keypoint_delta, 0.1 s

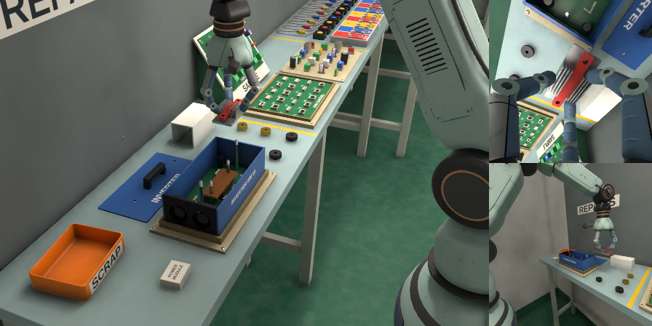R -28 481 969, 1 100 -1, -92 1 39, 45, tips 0 -29 146, 28 15 146, -27 15 146. Base. Camera 613, 0 54 84, 100 0 0

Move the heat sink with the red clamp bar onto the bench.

R504531530486501508513500496t500507498i487495496m513494495 B500500500
